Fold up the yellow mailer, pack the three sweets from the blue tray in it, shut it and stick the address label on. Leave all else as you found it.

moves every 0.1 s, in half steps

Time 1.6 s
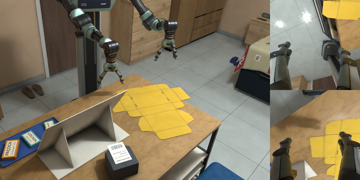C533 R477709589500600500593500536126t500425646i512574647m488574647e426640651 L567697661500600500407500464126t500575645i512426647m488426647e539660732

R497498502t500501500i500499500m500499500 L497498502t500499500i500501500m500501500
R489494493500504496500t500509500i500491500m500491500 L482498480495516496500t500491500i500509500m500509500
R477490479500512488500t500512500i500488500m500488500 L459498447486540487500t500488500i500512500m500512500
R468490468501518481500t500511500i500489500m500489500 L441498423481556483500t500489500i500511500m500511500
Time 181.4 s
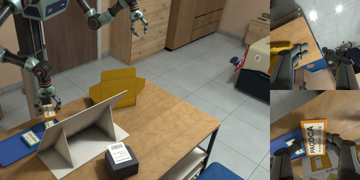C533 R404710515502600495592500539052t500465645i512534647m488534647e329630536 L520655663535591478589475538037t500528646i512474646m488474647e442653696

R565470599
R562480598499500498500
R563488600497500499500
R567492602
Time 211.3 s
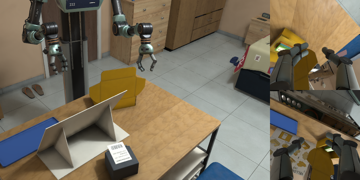C533 R406685575524591466535525590058t500462646i512537647m488537647e343667647 L530685594511591460592475469037t500528646i512474646m488474647e485658683

B502516476
B501507488
hold
hold
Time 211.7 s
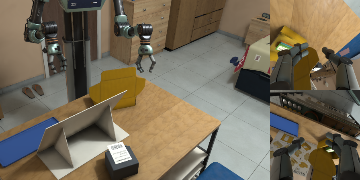C533 R404685576523591465538525589058t500462646i512537647m488537647e344667651 L529685592510591460591475466037t500528646i512474646m488474647e488658682

hold
hold
hold
R529496479500492504500t500502500i500498500m500498500 L505498493505510497500t500497500i500501500m500502500
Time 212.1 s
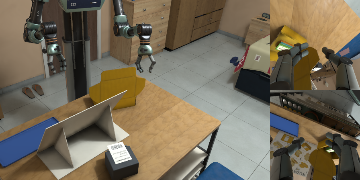C533 R403685576523591465538524589058t500462646i512537647m488537647e344667651 L529685591510591460591475466037t500528646i512474646m488474647e487658682

R554496453503484510500t500510500i500490500m500490500 L508496482509518495500t500494500i500505500m500505500
R569496443504480511500t500512500i500488500m500488500 L512498473511522496500m500505500
R568498441502480512500t500512500i500488500m500488500 L512500473513524495500t500496500m500505500
R565496445502480512500t500501500i500496500m500496500 L510496476512522493500t500493498i500504499m500505499
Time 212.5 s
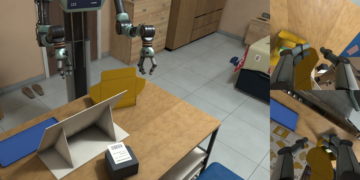C533 R418685563519594471521524595035t500474646i512526647m488526647e368668642 L531685585507594467582476449026t500522646i512479646m488479647e491652675

R564494446502480512500t500505499i500496499m500496499 L506492478511522491500t500499500i500501500m500501500
R563494448501480511500t500504500i500497500m500496500 L507494480510522494500
R563494448501480511500i500495500m500495500 L508496477510522494500
R565494445501480511500t500503500 L510496476512522493500t500501500
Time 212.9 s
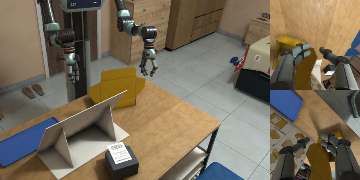C533 R432684551515596477504523597027t500478646i512522646m488521647e386660630 L533684580507596474571477434024t500521646i512480646m488480647e494644667

R564496443501480511500t500505498i500496499m500496499 L510496476512522493500
R564496443501480511500t500501500i500499500m500499500 L509496474510524494500
R562496451501482511500 L503498477509522495500
R553502477501488506500 L486502483507512496500
